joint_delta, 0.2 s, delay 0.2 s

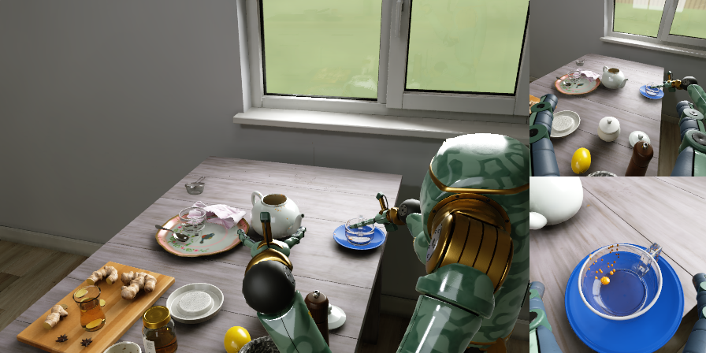R joints -5 -11 57 122 28 -52 61, 269 -426 87, 72 -48 -50, -55 -84 1, 83, tips 0 -58 92, 0 57 92. L joints 20 39 19 127 -68 76 -118, 332 159 375, 32 -94 -13, -95 -32 2, 83, tips 0 50 96, 0 -49 97. Torso joints 377. Camera 88 799 786, 33 -85 -41, -94 -35 -5

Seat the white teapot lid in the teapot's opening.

R499499504535493468516500t500500499i500500500 L501500500500500500501500
